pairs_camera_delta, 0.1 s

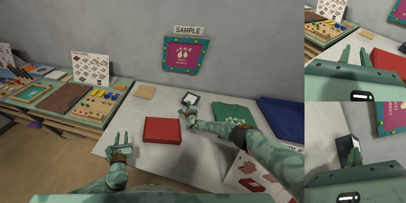R 285 13 800, 13 -61 78, 11 -77 -63, 0. L -160 176 543, -14 -56 81, 99 -9 10, 30. Base. Head 0 47. Camera 1473, 0 -69 -73

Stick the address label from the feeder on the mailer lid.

R: position x=-1 y=-12 z=-16 rotation rx=-0.5 ry=-0.4 rz=+0.4 grip=-1 | L: position x=+17 y=-8 z=+6 rotation rx=-3.3 ry=+1.0 rz=+6.6 grip=-3 | base forward=+0 left=+0 turn_left=+0.0
